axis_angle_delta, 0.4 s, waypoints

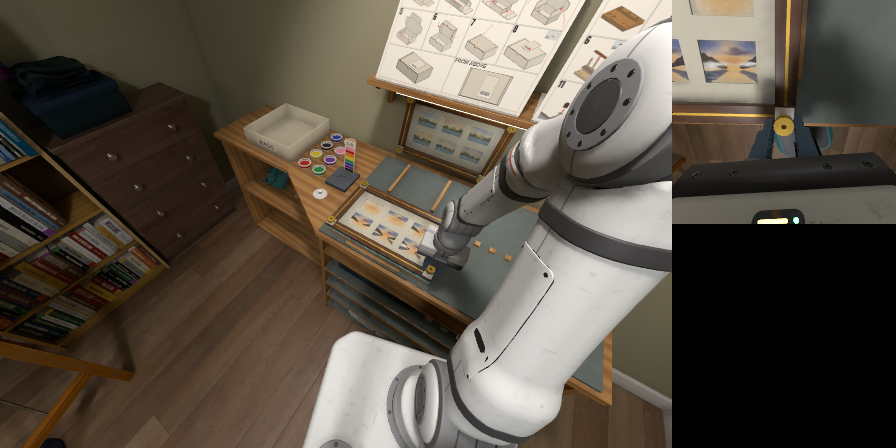R 394 15 902, 0 0 -100, -19 -98 0, 24. Base. Camera -5 173 1526, 59 19 -78, 30 -95 0

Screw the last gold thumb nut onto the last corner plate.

position: 0.1 -0.1 -1.0; rotation: 0.24 -0.61 0.75 0.5; gripper: 1.6
base: 0.0 0.0 0.0
